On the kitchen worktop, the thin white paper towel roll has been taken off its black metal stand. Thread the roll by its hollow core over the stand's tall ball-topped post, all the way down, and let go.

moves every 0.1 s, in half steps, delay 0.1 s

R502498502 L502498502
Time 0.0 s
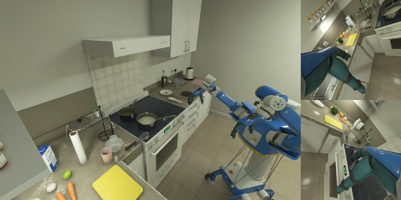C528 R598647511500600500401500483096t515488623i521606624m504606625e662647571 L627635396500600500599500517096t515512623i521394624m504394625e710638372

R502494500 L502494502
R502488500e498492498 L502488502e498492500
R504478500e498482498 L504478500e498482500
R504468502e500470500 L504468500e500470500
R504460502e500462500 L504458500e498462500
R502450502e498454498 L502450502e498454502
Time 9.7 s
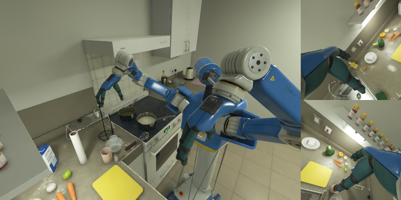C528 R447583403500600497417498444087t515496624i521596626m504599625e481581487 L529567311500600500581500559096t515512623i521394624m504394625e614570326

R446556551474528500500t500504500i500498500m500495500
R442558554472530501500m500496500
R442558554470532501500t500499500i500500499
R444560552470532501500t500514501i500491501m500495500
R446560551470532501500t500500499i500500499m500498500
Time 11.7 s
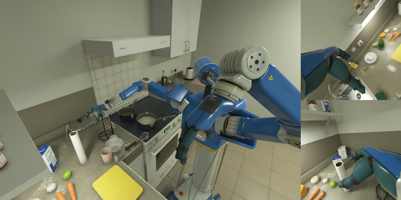C528 R391641446456561434415495552080t515499625i521594626m504594625e488607527 L528567312500600500581500559096t515512623i521394624m504394625e614570326

R442576518482522501500
R450574502488514502500
R464554490
R480536487498504500500 L504498499
R492514491
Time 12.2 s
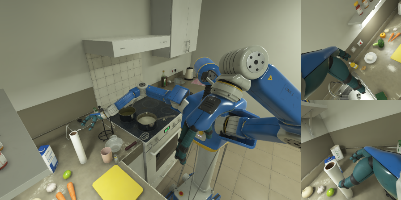C528 R379657446448554434421500562080t515499625i521594626m504594625e482616521 L528567311500600500581500559096t515512623i521394624m504394625e614570326

hold
hold
hold
hold
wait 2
R506492499
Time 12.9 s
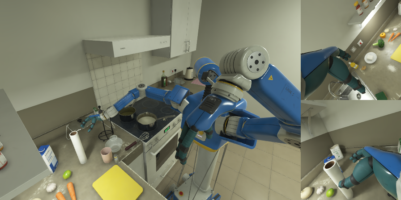C528 R379658446448554434422500562080t515499625i521594626m504594625e481617520 L528567311500600500581500559096t515512623i521394624m504394625e614570326

hold
hold
hold
hold
R494500489t500501500
R482504475t500505501i500497501m500498500
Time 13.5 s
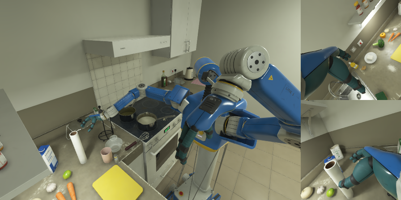C528 R379657446448554434422500562080t515499625i521594626m504594625e481617520 L528567311500600500581500559096t515512623i521394624m504394625e614570326

R466510453t500504500i500496500m500496500
R456514440m500495500
R456516438t500501499i500499499m500495500
R461514448t500503500i500497500m500495500
R474506462t500504500i500496500m500495500
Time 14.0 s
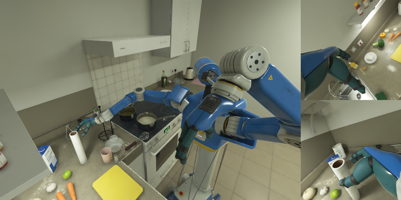C528 R371660436448554434421501562071t515504625i521590626m504589625e475622508 L528567311500600500581500559096t515512623i521394624m504394625e614570326

R484502474t500505500i500495500
R494498487
Rt500503500m500498500
Rt500499500m500499500
Rt500504500i500497500m500498500
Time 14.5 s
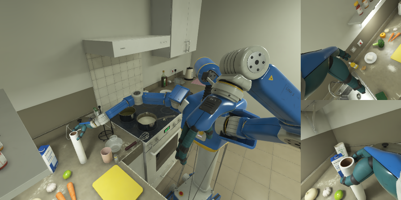C528 R366662430448554434422500562061t515509624i521585625m504584626e473625501 L528567311500600500581500559096t515512623i521394624m504394625e614570326

Ri500496500m500495500
Rt500504500i500495500m500495500
Rt500504500i500495500m500495500
Rt500504500i500495500m500495500
Rt500504500i500496500
